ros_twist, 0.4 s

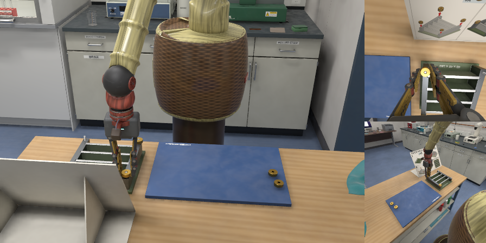R -34 -689 76, 0 0 -100, -95 -30 0, 26. Base. Camera 407 -1542 749, -27 84 -48, 95 30 0

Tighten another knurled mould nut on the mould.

twist: {linear: {x: -0.002, y: 0.001, z: 0.000}, angular: {x: 0.00, y: -0.01, z: -0.20}}
gripper: {position: 0.038}
cmd_vel: {linear: {x: 0.000, y: 0.000}, angular: {z: 0.000}}
